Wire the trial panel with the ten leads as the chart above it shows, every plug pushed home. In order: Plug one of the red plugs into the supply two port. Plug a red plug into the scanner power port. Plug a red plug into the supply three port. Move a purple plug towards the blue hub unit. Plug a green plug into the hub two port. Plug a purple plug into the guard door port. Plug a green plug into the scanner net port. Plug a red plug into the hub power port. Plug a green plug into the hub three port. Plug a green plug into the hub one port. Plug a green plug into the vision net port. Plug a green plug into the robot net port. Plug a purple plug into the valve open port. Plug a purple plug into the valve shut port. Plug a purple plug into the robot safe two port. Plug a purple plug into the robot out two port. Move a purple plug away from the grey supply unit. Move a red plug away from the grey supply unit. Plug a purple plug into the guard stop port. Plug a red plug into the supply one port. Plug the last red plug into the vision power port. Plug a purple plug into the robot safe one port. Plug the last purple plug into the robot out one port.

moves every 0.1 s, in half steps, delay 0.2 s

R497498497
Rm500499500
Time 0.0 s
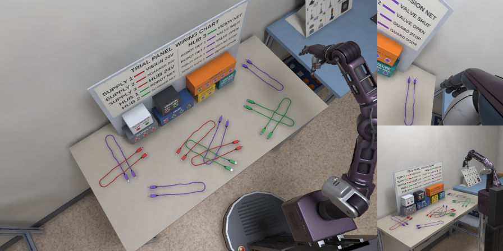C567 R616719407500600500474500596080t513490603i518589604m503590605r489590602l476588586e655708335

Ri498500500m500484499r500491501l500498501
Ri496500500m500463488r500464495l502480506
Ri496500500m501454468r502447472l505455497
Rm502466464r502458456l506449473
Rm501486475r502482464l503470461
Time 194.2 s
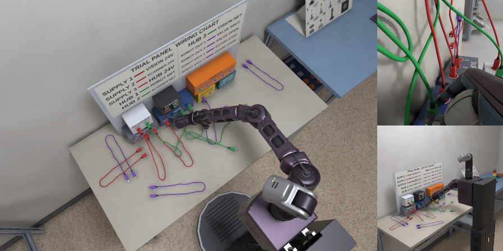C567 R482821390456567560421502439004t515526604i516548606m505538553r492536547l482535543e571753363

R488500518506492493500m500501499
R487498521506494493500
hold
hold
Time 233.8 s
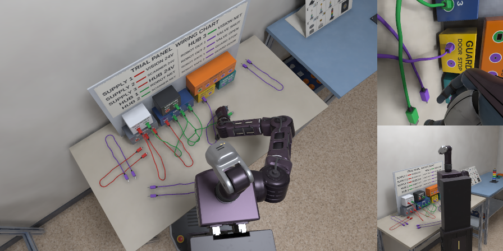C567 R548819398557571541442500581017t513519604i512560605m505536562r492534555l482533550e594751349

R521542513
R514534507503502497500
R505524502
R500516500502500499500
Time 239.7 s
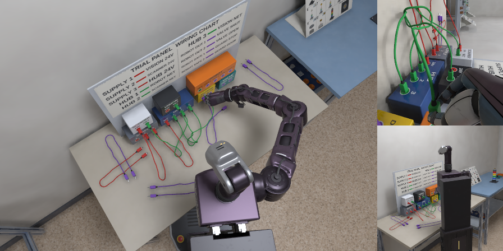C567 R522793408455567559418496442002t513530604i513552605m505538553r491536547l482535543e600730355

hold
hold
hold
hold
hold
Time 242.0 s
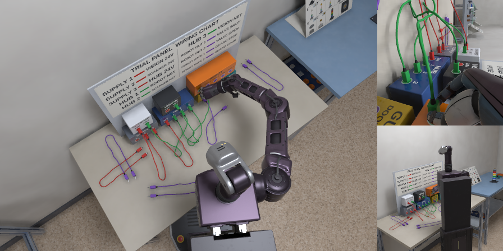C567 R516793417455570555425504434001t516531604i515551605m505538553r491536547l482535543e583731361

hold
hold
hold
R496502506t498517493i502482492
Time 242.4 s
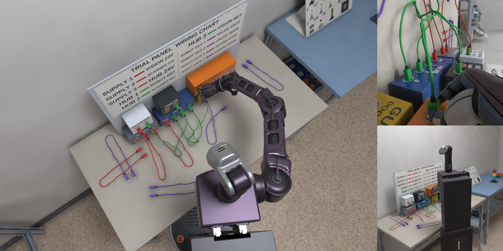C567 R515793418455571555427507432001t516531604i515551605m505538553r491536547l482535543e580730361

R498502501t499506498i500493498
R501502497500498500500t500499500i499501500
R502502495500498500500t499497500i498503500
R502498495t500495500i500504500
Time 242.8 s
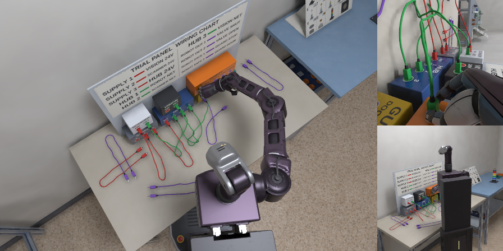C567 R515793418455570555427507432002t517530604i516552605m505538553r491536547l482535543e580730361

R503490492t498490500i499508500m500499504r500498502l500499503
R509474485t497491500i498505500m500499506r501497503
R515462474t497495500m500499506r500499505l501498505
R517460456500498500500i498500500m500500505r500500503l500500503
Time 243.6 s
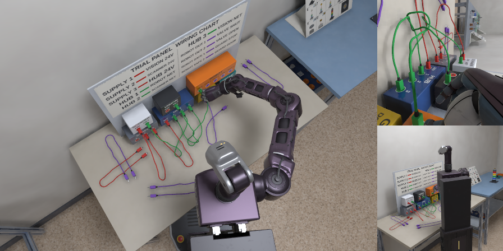C567 R519786406453570554430508429016t513519604i513560605m505536561r492534553l482534548e595721358

R476522389499476503500r500500502
R472524390499476503500
R466524395499476503500l501499501
R449524402496476502500
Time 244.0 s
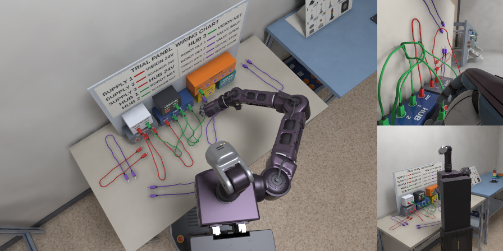C567 R516789388446570547440507420016t513519604i513560605m505536562r492534555l481534549e599721357

R432522413498476501500
R418520421498478501500
R412518428498478501500
R415514424498478501500
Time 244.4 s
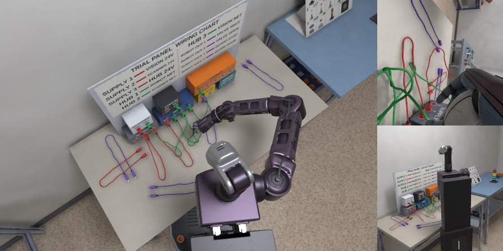C567 R505794369438570537453505412016t512519604i513560605m505536562r492534555l482533550e595724358

R421510418498476501500
R430506408499476503500
R436504401499476503500
R441504397498478501500
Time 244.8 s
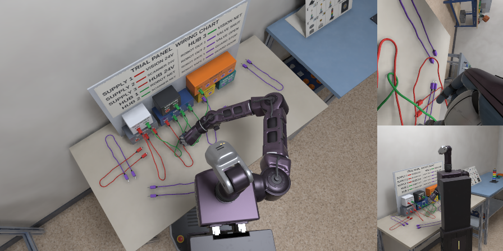C567 R489797354433570526467504406016t512519604i513560605m505536562r492534555l482533550e581726362

R443508398498478501500
R445524403498478501500
R447540407498476501500
R448554411498476501500
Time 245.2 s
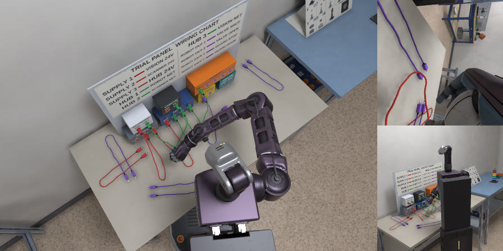C567 R477799331429569513484502401016t512519604i513560605m505536562r492534555l482533550e562729363

R451562412498476501500e433574469
R453564416498478501500e442586459
R457560422498480501500e455586454
R467546440498484501500e468568459
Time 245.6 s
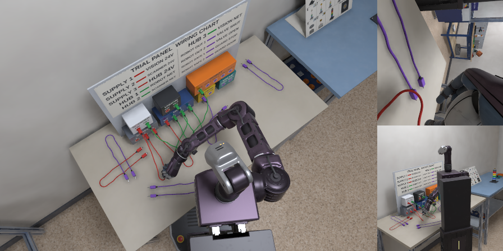C567 R468809316428569502498501400016t512519604i513560605m505536562r492534555l482533550e551738359

R478532457500490500500e480550467
R490516480500494500500e491524482
R495506493500498500500e497508493
hold
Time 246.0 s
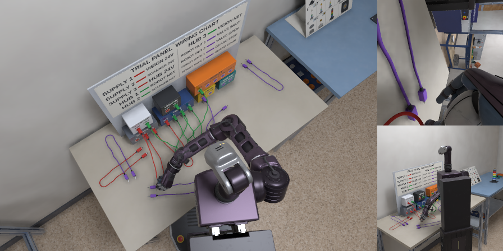C567 R462817304428569494508500400016t512519604i513560605m505536562r492534555l482533550e544753350

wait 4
R502500499
hold
hold
hold
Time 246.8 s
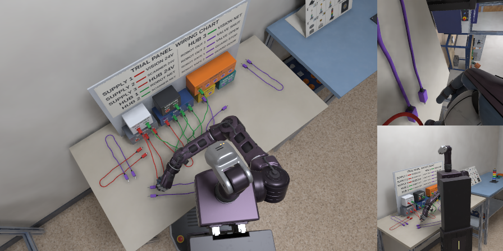C567 R462818305427569494508500400016t512519604i513560605m505536562r492534555l482533550e544753350

R493508499t500504500i500495500
R484520498501500502500e497528482
R472534496t500502501i500498500e492550464
R465542495500498504500t501504500i501495499e489560453
R470542495t500501500i500499500e489554451
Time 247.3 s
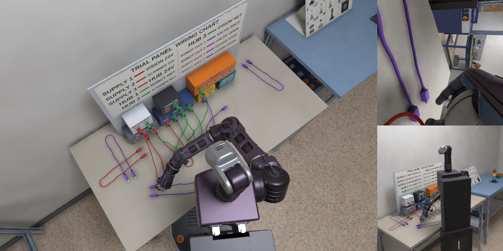C567 R461819305427568494508500400012t512522604i513557606m505536562r492534555l482533550e543755349

R481536497t500501500e493544457
R491526499e499530470
R496516500e501520480
R497508499
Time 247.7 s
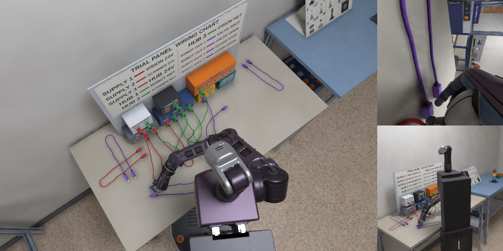C567 R456827304426567493509500400009t513524604i513555605m505536562r492534555l482533550e542765340

hold
hold
Rt500505500i500494500
hold
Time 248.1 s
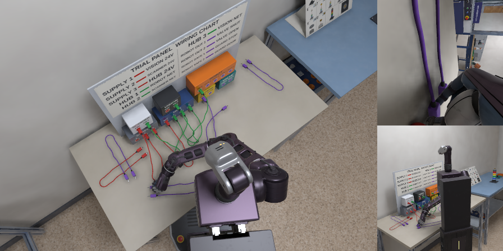C567 R455829304426567493509500400009t513524605i513555606m505536562r492534555l482533550e542768337

Rt500505500i501494500
Rt500502499i501497499
Rt500508498i501491498m500500499r500500499l500500499
Rt501512496i502487495m500500497r500500497l500500498
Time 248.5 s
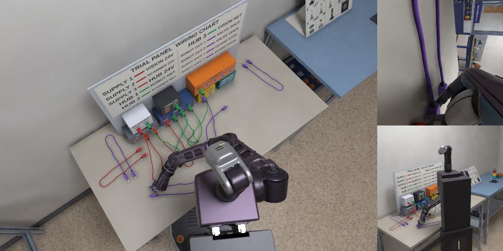C567 R455829304426567493509500400004t513527605i513551606m505536562r492534555l482533550e542768337

Rt501514496i502485495l501500498
Rm500500497l501500498
Rm500500497r500500498l501500498
Rr500500498l500500498
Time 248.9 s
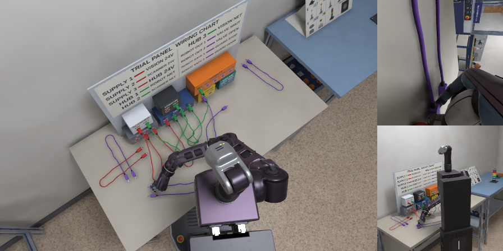C567 R455829304426567493509500400002t512528605i513549606m505536559r492534553l483533548e542768337

hold
Rm500500497r500500498l500500498
R500498500
R500492500
R500478500t501514496m500501498r500501498l500501499e509498507
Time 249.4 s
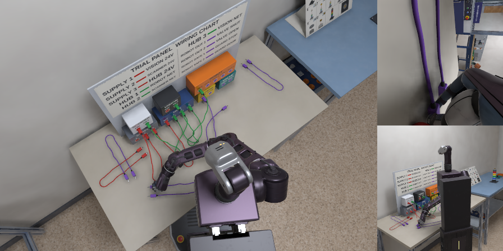C567 R455829304426567493509500400002t512528605i513549606m505537555r492533550l482533545e542768337

R500460500e513494512
R500442500e518488518
R503428503499500498500e519480525
R506418509e521482526
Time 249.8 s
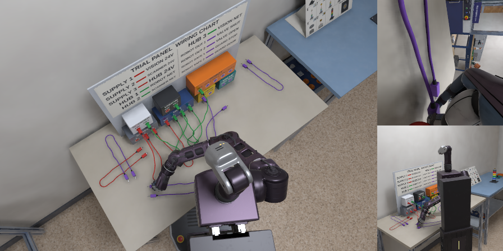C567 R455824304426567493509500400003t512528605i513549606m506538553r492534548l482534544e543767339

R508416514501502497500e524484522
R515420522501502497500e531490518
R527428530e537484522
R539434538e544476529
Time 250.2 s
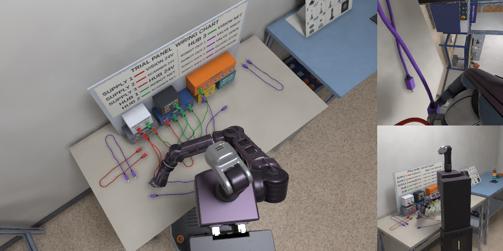C567 R457806307427568494508500400003t512528605i513549606m506538553r492534548l482534544e549763344

R545438542
R548442543
R547446541
R537456532
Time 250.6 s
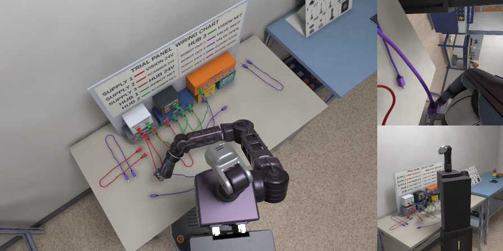C567 R466794315427568495508500400003t512528605i513549606m506538553r492534548l482534544e558758351

R526468522
R513482512
hold
hold
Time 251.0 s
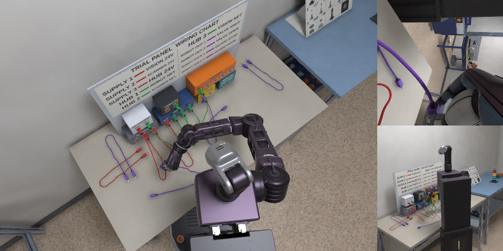C567 R472787320427568494508500400003t512528605i513549606m506538553r492534548l482534544e565753354

hold
hold
hold
hold
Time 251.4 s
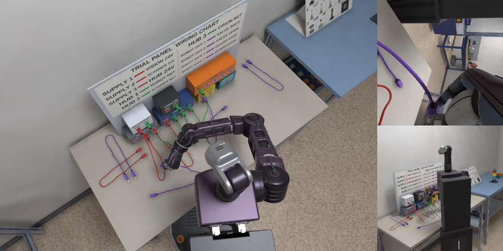C567 R472786320427568494508500400003t512528605i513549606m506538553r492534548l482534544e565753354

hold
hold
B501498500
B505492500
R499500498 B511482500
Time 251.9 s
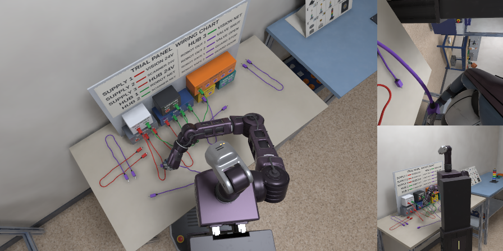C567 R472787320427568494508500400003t512528605i513549606m506538553r492534548l482534544e565753354

B517472500
B522463500
B526455499
B530449499
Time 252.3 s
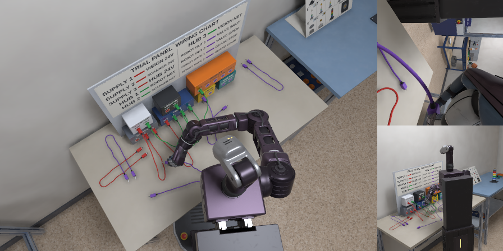C567 R479787325427569494508500400003t512528605i513549606m506538553r492534548l482534544e571753358

B532446499
B535442500
B536440500
B535440500
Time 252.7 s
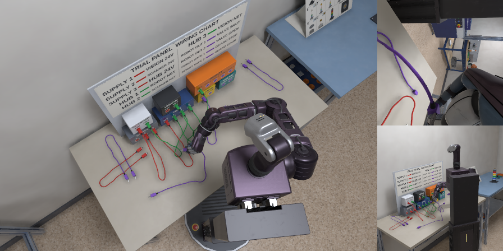C567 R500787341427568494508500400003t512528605i513549606m506538553r492534548l482534544e590753372

B534441499
B533445499
B530451499
B525457500
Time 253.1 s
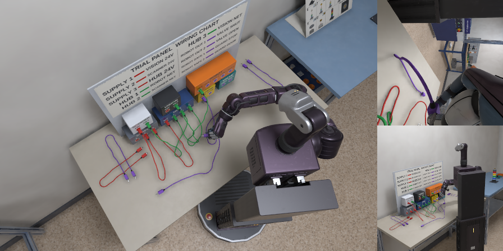C567 R524787358427568494508500400003t512528605i513549606m506538553r492534548l482534544e614753389

B521464500
B516474500
B511483500
hold
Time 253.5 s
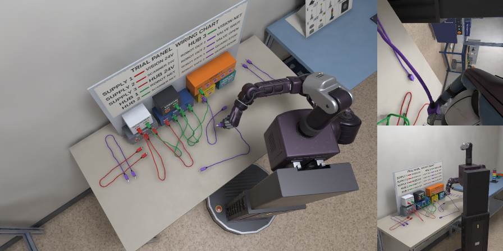C567 R541787371427568494508500400003t512528605i513549606m506538553r492534548l482534544e633753403

hold
hold
hold
hold
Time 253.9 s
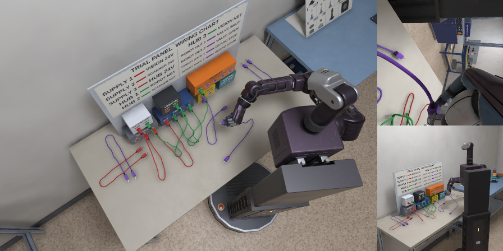C567 R542787371427568494508500400003t512528605i513549606m506538553r492534548l482534544e635753405

hold
hold
hold
R509502507500506500500
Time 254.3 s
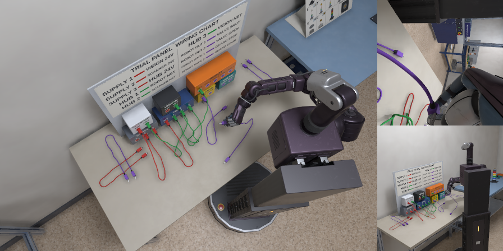C567 R542787372427568494508500400003t512528605i513549606m506538553r492534548l482534544e635753405

R526504517500514500500
R551508535500524500500
R569512547498532501500
R579516556498538501500
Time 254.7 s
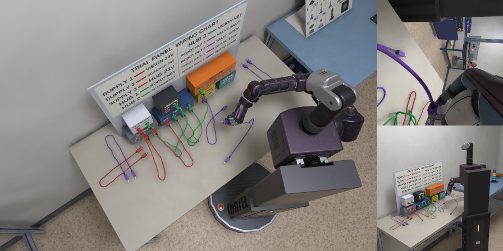C567 R547787375427568501499500400003t512528605i513549606m506538553r492534548l482534544e642753404

R581518560498542501500
R570526566500542500500t502515495r500501499l500501499
R555536572500542500500
R541546578500542500500
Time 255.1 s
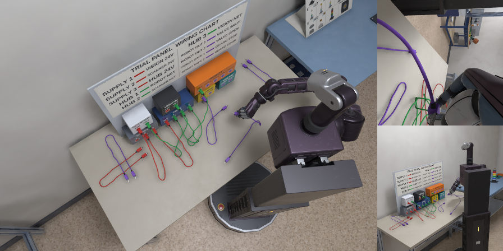C567 R561790386429568517476499403003t512528605i513549606m506538553r492534548l482534544e658753401

R530552585501542502500
R518554586501542502500
R507552586501542502500
R485550586500544500500
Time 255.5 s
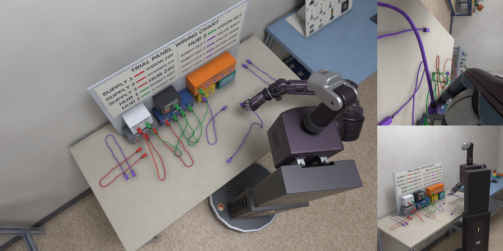C567 R569799403435567536450498413003t512528605i513549606m506538553r492535547l482535543e669755395

R465546583500542500500
R449544577501538502500
R447546571501534502500e433526510
R456548557500524500500
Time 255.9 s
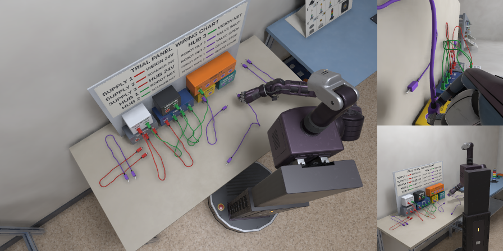C567 R566809420448567552428497431003t512528605i513549606m506538553r492535547l482535543e666759394

R467546541502514499500
R478540526
R485528515
R491514506
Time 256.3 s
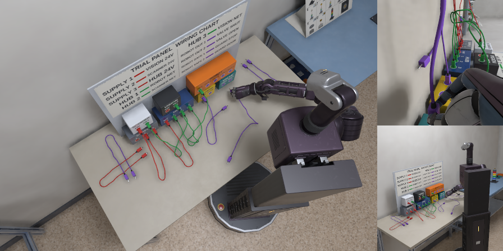C567 R558819431455567559419497442003t512528605i513549606m506538553r492535547l482535543e652765395

hold
R497500499
hold
hold
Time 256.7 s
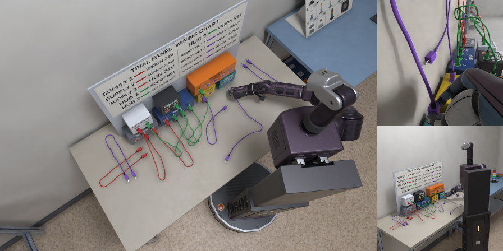C567 R558821432455567559419497442003t512528605i513549606m506538553r492535547l482535543e650766394

R490498506
R481498516497502499500
R476498525
R476500525499502498500
R479500522
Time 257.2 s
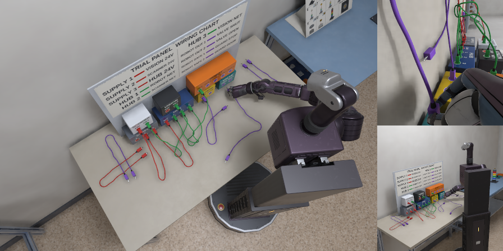C567 R555821434456568559418497443003t512528605i513549606m506538553r492535547l482535543e648766395

R483498518
R487498512501498497500
R493500509503498497500
hold
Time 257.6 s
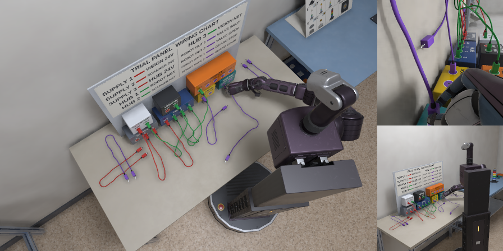C567 R552821439457568559418498443003t512528605i513549606m506538553r492535547l482535543e642766395

hold
R496498502
hold
hold
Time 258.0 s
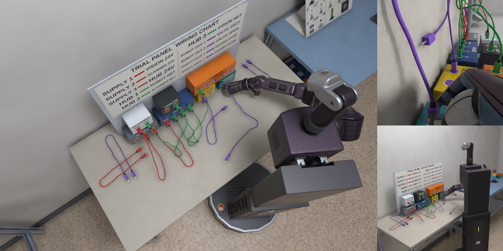C567 R551821439457568560419499442003t513528605i513549606m506538553r492535547l482535543e640766396

hold
R494498507501498497500t501517494i503483493r499501500
R492498512502496495500t502524490i505475488
R487498516504492494500t502526489i505474487
R485500517506492493500i505474487
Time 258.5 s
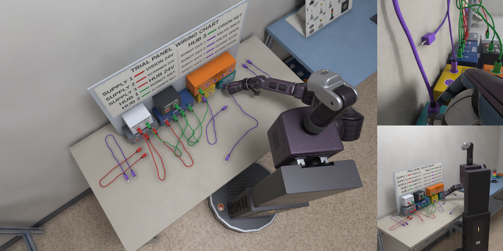C567 R551821440457568560419500442002t513528605i513549606m506538553r492535547l482535543e640765396

R486498519506492493500
R484500519506492493500
R487500516
hold
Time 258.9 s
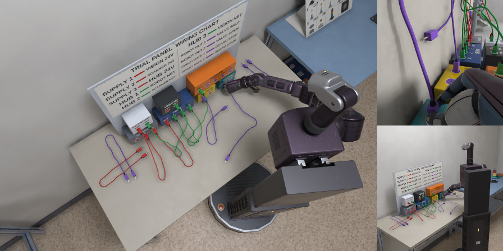C567 R550821442457568559422505438002t514529605i514549606m506538553r491536547l482535543e636764397

hold
R494500507t499520492i503480491
R498500501t499507498i501493498
R501502497t500499500i500501500
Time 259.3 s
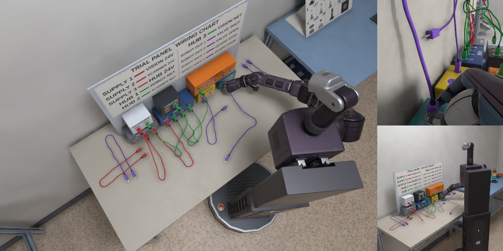C567 R549821442457568559424507436002t515529605i514549606m506538553r491536547l482535543e634763398

R502500495t500497500i499503500
R502498495t500495500i499504500
R502492495t499490499i499511499m500500502r500500501l500500502
R506482489t498493499i499508499m500499506r500498505l500499503
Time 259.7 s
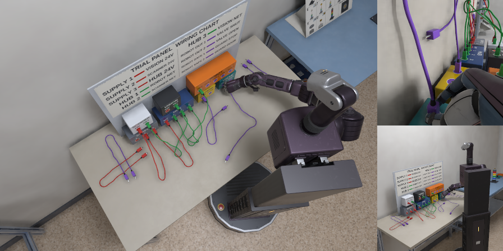C567 R550821442457568559424507436006t515526605i514551606m506538553r491536547l482535543e637763398

R510472483t498496500m500500505r500499504l501498505
R514464477t499500500m500500505l500499503
R517460474m500500504r500500502l500500502
R514466475m500499503l500500501
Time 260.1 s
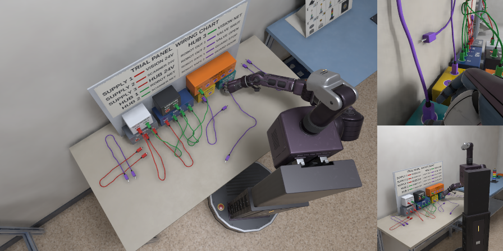C567 R551818440457568559424507436017t513518604i513560605m506537558r491534551l482533546e640762399

R510476481m500500502r500500502l501500501
R504488488t499500500r500500502l501500501
Rl500500501
Rl500500501
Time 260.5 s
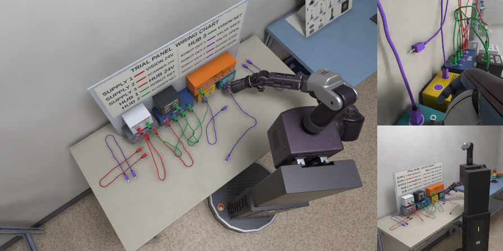C567 R554811436457568559423507436017t513519604i512560605m506537562r491535554l482533548e648757401

Rr500499501
hold
B500499503
B502494513
B504487528
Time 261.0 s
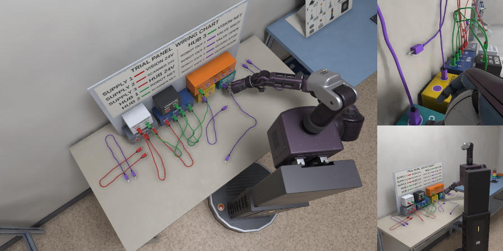C567 R554811435457568559424507436017t512519604i512560605m506537562r491534555l482533550e648757401

B506480543
B508474556
B509470565
B510467572
